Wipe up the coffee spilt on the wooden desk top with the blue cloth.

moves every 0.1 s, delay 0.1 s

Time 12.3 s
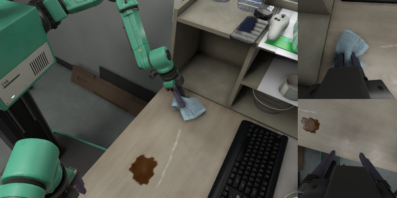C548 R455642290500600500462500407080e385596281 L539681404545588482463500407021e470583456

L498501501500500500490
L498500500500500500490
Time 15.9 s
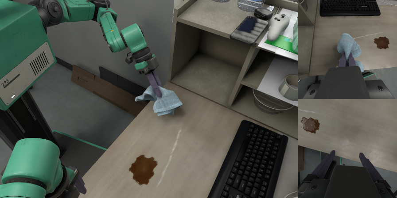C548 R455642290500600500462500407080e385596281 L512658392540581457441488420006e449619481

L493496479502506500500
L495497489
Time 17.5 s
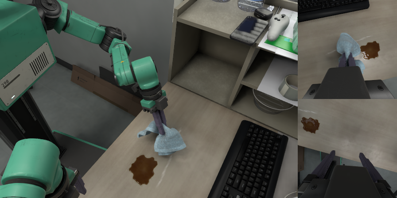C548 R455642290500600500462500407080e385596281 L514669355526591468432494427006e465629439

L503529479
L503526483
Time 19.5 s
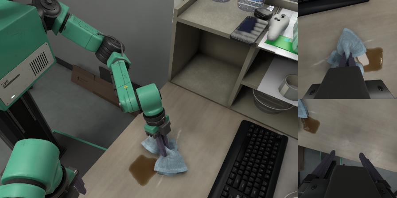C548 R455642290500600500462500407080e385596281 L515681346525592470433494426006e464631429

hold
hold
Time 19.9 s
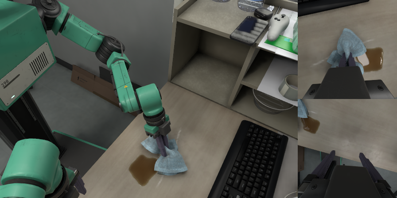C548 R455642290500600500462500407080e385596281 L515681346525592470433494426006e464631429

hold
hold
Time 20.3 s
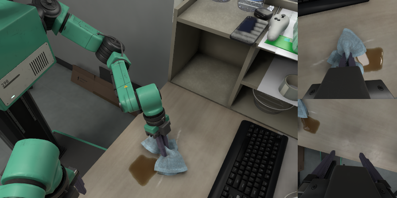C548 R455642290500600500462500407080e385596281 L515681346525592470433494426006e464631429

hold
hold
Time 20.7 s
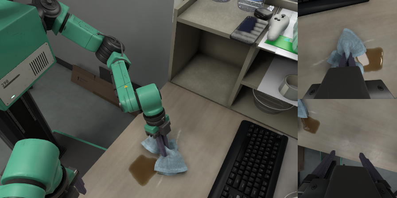C548 R455642290500600500462500407080e385596281 L515681346525592470433494426006e464631429

hold
hold
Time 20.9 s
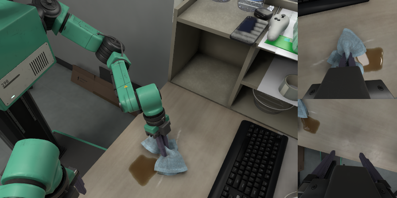C548 R455642290500600500462500407080e385596281 L515681346525592470433494426006e464631429

hold
hold
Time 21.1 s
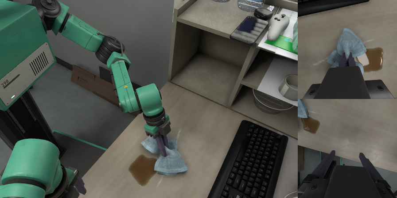C548 R455642290500600500462500407080e385596281 L515681346525592470433494426006e464631429

hold
hold
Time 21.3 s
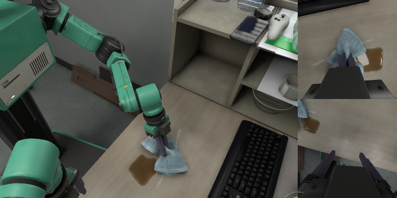C548 R455642290500600500462500407080e385596281 L515681346525592470433494426006e464631429

hold
hold
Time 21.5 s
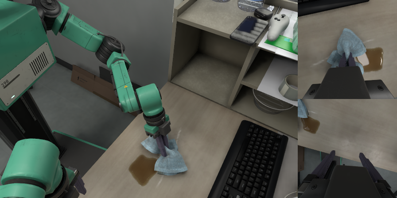C548 R455642290500600500462500407080e385596281 L515681346525592470433494426006e464631429

hold
hold
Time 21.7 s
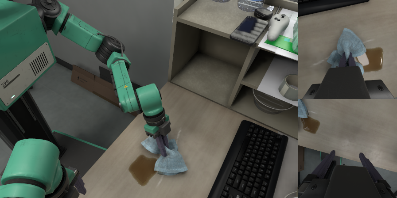C548 R455642290500600500462500407080e385596281 L515681346525592470433494426006e464631429

L496500496
L491501489
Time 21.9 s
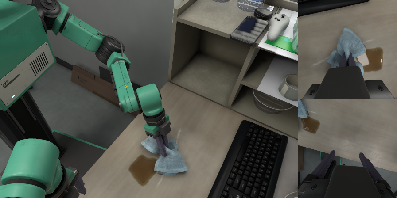C548 R455642290500600500462500407080e385596281 L515681345525592470433494426006e464631428

L485500479
L480500471
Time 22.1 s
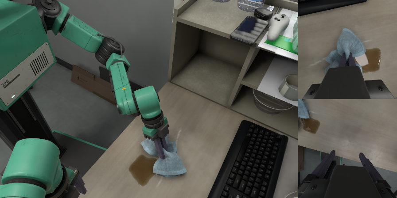C548 R455642290500600500462500407080e385596281 L512681341525592470433494426006e463631425

L477500467
L477500467e494496474
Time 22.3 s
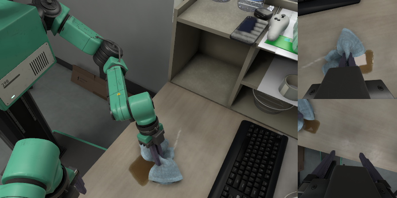C548 R455642290500600500462500407080e385596281 L507681334525592470433494426006e462631420

L477500467e493494473
L476500468
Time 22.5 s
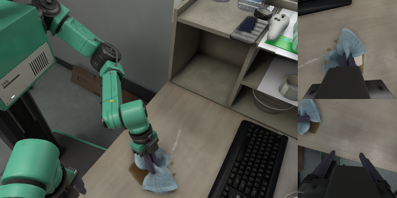C548 R455642290500600500462500407080e385596281 L503681327525592471433495426006e460630414

L473500470
L470500477
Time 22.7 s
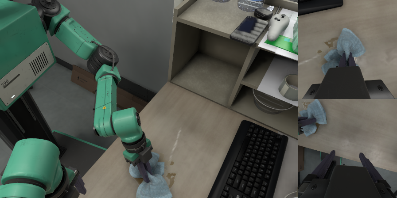C548 R455642290500600500462500407080e385596281 L497681320525592471433495426006e458629408

L467499494
L467500512
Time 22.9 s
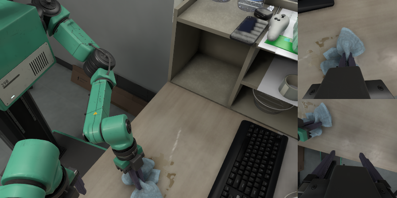C548 R455642289500600500462500407080e385596281 L490681318525592470433495426006e456631408

L479500527
L493499536
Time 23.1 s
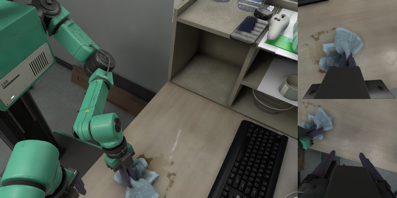C548 R455642290500600500462500407080e385596281 L485681322525592470433494426006e456635413

L508500539e509506536
L518500538
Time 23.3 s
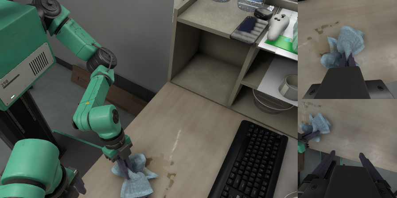C548 R455642290500600500462500407080e385596281 L486681330525592470433494426006e458637421

L523499537
L524500536
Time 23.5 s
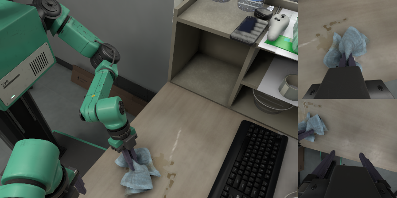C548 R455642290500600500462500407080e385596281 L491681338525592470433494426006e460637428

L525500533
L528499527
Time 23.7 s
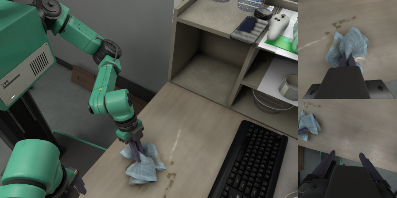C548 R455642290500600500462500407080e385596281 L496681345525592470432494426006e461636433

L529499507
L527499487
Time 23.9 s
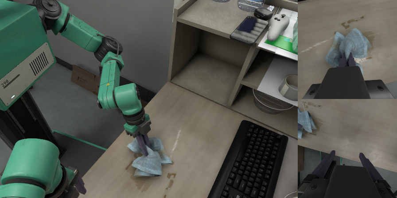C548 R455642290500600500462500407080e385596281 L503681347524592470432494427006e462635434

L510499472
L491499466
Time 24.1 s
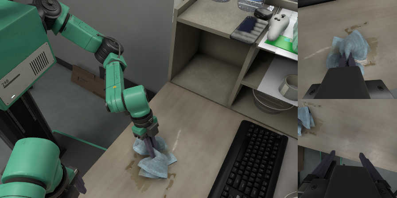C548 R455642290500600500462500407080e385596282 L506682341524592470432494427006e462633427

L480499465
L477499467
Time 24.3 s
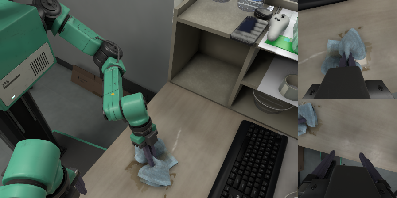C548 R455642290500600500462500407080e385596281 L502682334524592471433494426006e461633421

L476499467e493495472
L476499468
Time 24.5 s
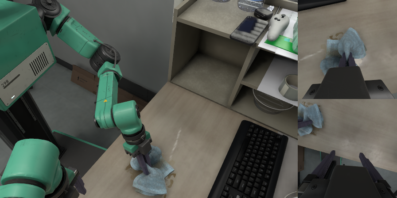C548 R455642290500600500462500407080e385596281 L497681327524592471433494426006e459632415

L473499476
L473499488
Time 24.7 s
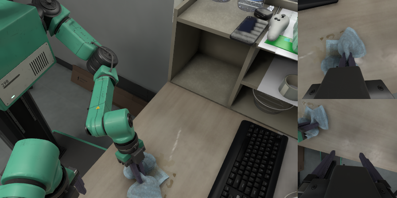C548 R455642290500600500462500407080e385596281 L492681321525592471433495426006e458631410

L484499509
L499499527
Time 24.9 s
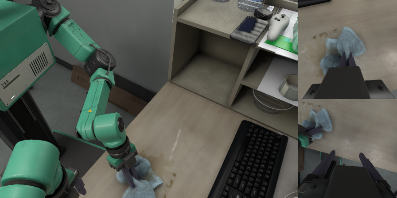C548 R455642289500600500462500407080e385596281 L488681321525592470433495426006e457633412

L513500536
L520500536
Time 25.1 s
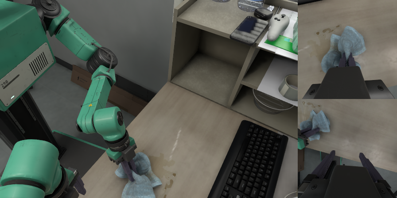C548 R455642290500600500462500407080e385596281 L490681329525592470433494426006e458635419

L523500535
L522500535e508497529
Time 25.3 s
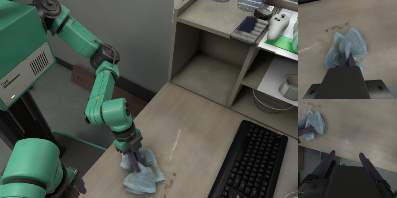C548 R455642290500600500462500407080e385596281 L495681336525592470432494427006e460636425

L522498536
L523495536
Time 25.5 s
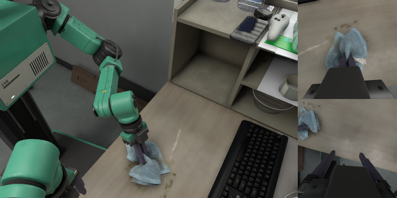C548 R455642290500600500462500407080e385596281 L500681343525592470432494427006e462635431

L522487535500498499500
L521477534500496498500
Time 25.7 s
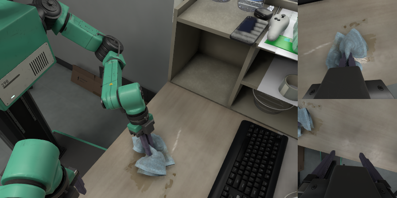C548 R455642290500600500462500407080e385596281 L505679350525592470433494426006e462634437

L520469533500494498500
L520466533500493498500
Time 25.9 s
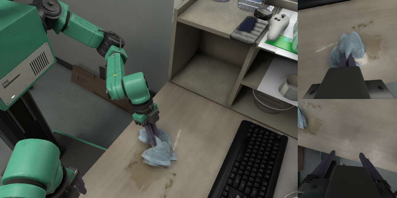C548 R455642290500600500462500407080e385596281 L509673357528591471436495423006e463632442

L520470533500493498500
L519476533501493498500
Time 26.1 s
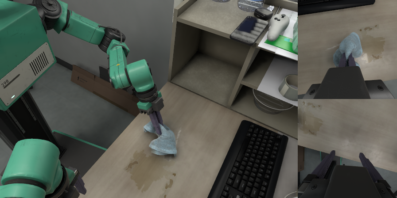C548 R455642290500600500462500407080e385596281 L514666364531591472440496420006e464630446

L515483526501495498500
L510490516500497499500
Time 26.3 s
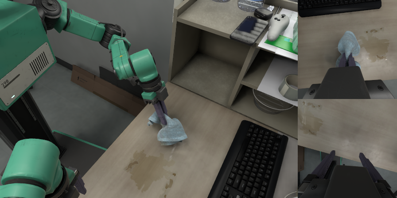C548 R455642290500600500462500407080e385596281 L517662370533591474443497418006e464628450

L504495507500498499500
hold
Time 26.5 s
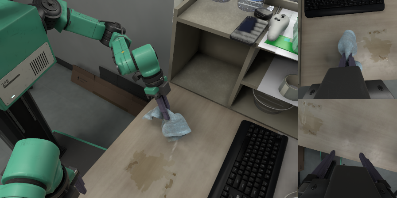C548 R455642290500600500462500407080e385596281 L519661372534590474445497417006e464628451

hold
L499500501
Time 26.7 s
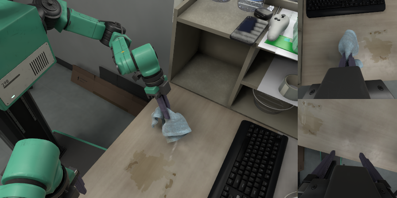C548 R455642290500600500462500407080e385596281 L518661372534590474445497417006e464628451

hold
hold
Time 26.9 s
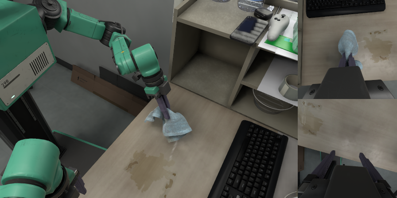C548 R455642290500600500462500407080e385596281 L519661372534590474445497417006e464628451

hold
hold
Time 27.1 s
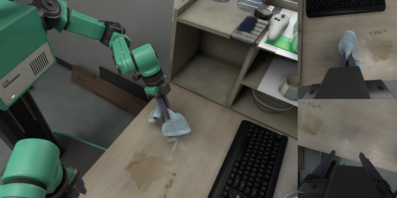C548 R455642290500600500462500407080e385596281 L519661372534590474445497417006e464628451

L499499501
hold
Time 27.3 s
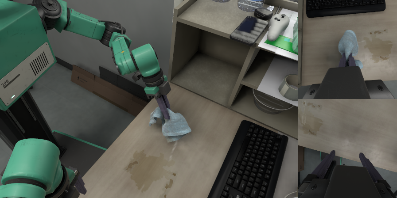C548 R455642290500600500462500407080e385596281 L518661372534590474445497417006e464628451

hold
hold
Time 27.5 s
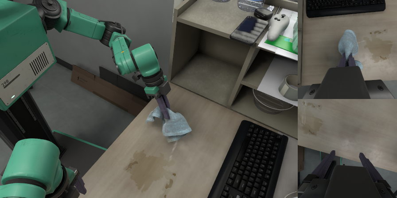C548 R455642290500600500462500407080e385596281 L518661372534590474445497417006e464628451

hold
hold
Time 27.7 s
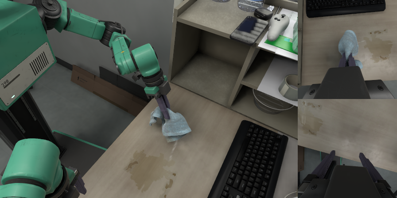C548 R455642290500600500462500407080e385596281 L518661372534590474445497417006e464628451

hold
hold
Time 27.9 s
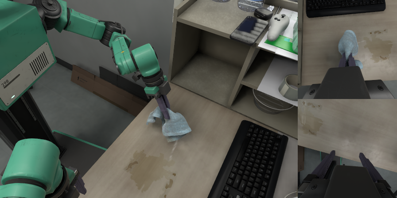C548 R455642290500600500462500407080e385596281 L518661372534590474445497417006e464628451

hold
hold
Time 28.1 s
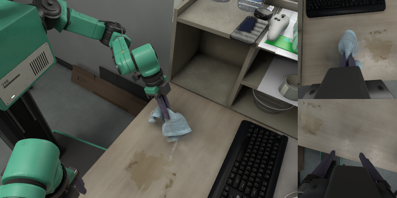C548 R455642290500600500462500407080e385596281 L518661372534590474445497417006e464628451

hold
hold
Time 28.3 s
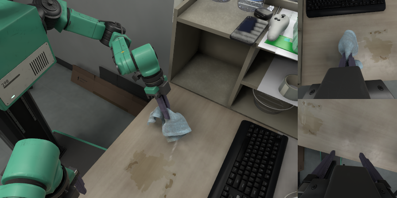C548 R455642290500600500462500407080e385596281 L518661372534590474445497417006e464628451

L500502495499501500500
L502506487498503499500
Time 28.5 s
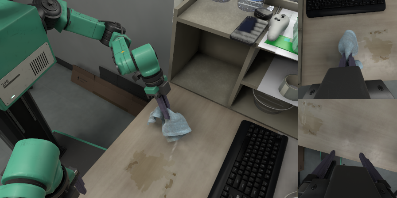C548 R455642290500600500462500407080e385596281 L519662371534590474444497417006e464628450

L505512474497507497500
L508517462495510496500
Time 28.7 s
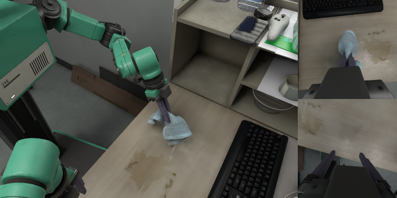C548 R455642290500600500462500407080e385596281 L520664366534589470440496420006e464629447

L509521455494511496500
L508522454494511496500
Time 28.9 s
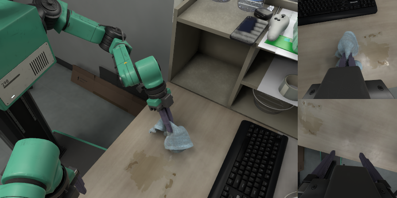C548 R455642290500600500462500407080e385596281 L522669356534587464434495425006e465630441

L504523460495508497500
L499523468497504498500e498503476
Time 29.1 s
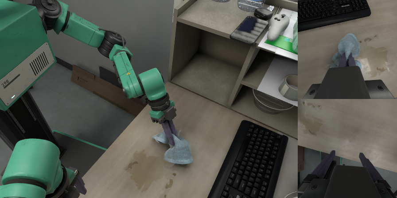C548 R455642290500600500462500407080e385596281 L523674347533585459429494430006e464631435

L494521473
L490516472499501499500
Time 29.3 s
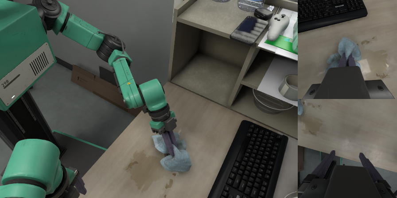C548 R455642290500600500462500407080e385596281 L522679342533585458429494430006e464632430

L486509468
L483506465
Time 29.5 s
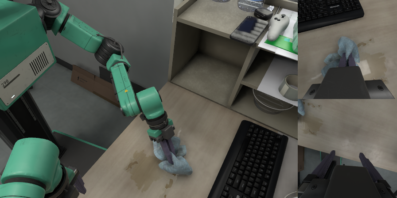C548 R455642290500600500462500407080e385596281 L520680335534584458428494431006e463632425

L482506463
L481506463
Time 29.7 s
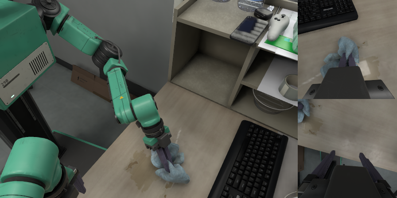C548 R455642290500600500462500407080e385596282 L516680328534584458428494431006e461631418

L481505463
L482505464
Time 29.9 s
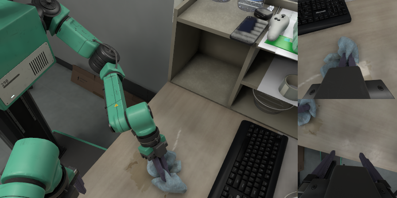C548 R455642290500600500462500407080e385596282 L513680320534584458428494431006e459630411

L488506466
L497505472
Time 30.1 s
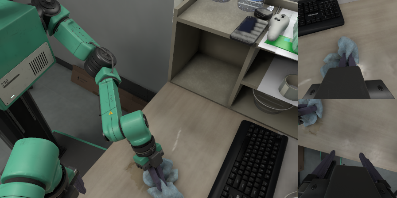C548 R455642290500600500462500407080e385596282 L510680313534584458428494431006e456628404

L507505496
L514505521
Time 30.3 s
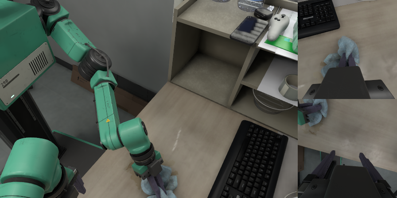C548 R455642290500600500462500407080e385596282 L511680310534584458428494431006e455625400

L519506537
L519506543e515510536
